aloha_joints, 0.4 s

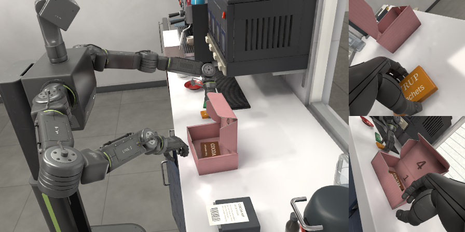R joints 90 75 -113 133 42 -26 40, 433 -171 1009, 18 17 -97, 71 66 25, 22, tips 13 22 104, 18 57 105, 3 57 105, -10 58 102, -23 59 92. L joints 68 36 -78 40 118 -73 -93, 598 280 903, 0 0 -100, -8 100 0, 50, tips 13 -7 104, 18 -70 105, 3 -70 105, -10 -70 102, -23 -66 92. Torso joints 798. Base. Camera 472 -1092 1725, -3 86 -51, 100 -2 -8
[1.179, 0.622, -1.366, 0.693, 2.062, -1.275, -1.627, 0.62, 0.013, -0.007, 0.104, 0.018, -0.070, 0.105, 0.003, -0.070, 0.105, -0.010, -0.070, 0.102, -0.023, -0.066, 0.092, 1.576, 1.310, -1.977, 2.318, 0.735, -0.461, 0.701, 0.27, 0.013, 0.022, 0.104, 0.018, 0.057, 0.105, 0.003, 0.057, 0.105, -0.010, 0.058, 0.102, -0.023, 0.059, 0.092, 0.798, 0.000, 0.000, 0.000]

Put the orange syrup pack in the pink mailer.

[1.233, 0.680, -1.408, 0.797, 2.083, -1.278, -1.558, 0.44, 0.013, -0.019, 0.104, 0.017, -0.061, 0.105, 0.003, -0.066, 0.104, -0.010, -0.069, 0.102, -0.023, -0.066, 0.092, 1.579, 1.310, -1.977, 2.319, 0.739, -0.461, 0.698, 0.27, 0.013, 0.022, 0.104, 0.018, 0.056, 0.105, 0.003, 0.056, 0.105, -0.010, 0.057, 0.102, -0.023, 0.058, 0.092, 0.798, 0.000, 0.000, 0.000]
